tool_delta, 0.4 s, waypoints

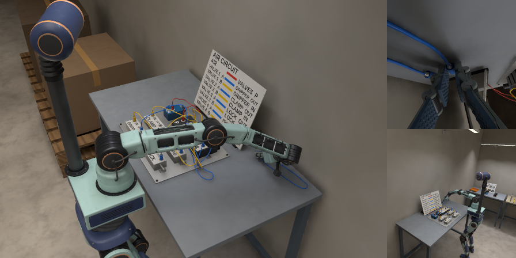R 318 1147 1306, -28 64 72, -93 0 -36, 13. Base. Camera 1161, 0 61 79, 100 -1 0

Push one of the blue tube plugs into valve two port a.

R459514449499510499488 B500500500
